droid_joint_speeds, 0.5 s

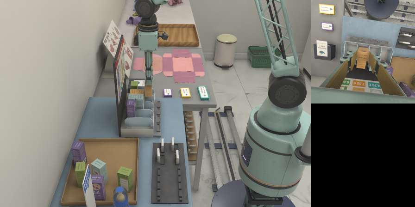R joints 18 19 120 0 41 -18, 599 -183 207, -1 0 -100, 0 100 0, 44. Torso joints 63. Camera 556 1067 914, 1 -83 -56, -100 -1 0

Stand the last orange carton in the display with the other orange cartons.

[0.00, 0.14, 0.08, 0.00, -0.22, 0.00, 0.77, 0.000]
